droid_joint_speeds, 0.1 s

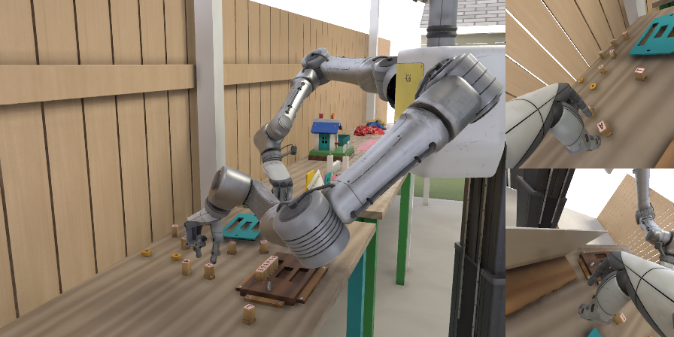R joints 71 83 -101 129 115 -36 -71, 405 -283 113, 0 0 -100, -28 96 0, 25, tips 14 22 133, 17 79 135, 7 47 80, -11 44 71. L joints 47 30 -69 102 30 -60 44, 610 -19 68, 0 0 -100, -77 64 0, 24, tips 14 -23 134, 16 -79 136, 6 -47 80, -11 -43 71. Torso joints 840. Base. Camera 448 1145 543, 3 -98 -21, -100 -3 -1

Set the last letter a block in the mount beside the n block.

[0.00, 0.00, 0.00, 0.00, 0.00, 0.00, 0.00, 0.76, 0.000, 0.000, 0.000, 0.000, 0.000, 0.000, 0.000, 0.000, 0.000, 0.000, 0.000, 0.000, -0.06, -0.06, -0.03, -0.08, -0.09, 0.05, 0.01, 0.83, 0.000, -0.053, -0.010, 0.000, 0.042, -0.010, 0.001, 0.003, -0.012, 0.000, 0.000, 0.000, 0.000, 0.000, 0.000, 0.00]
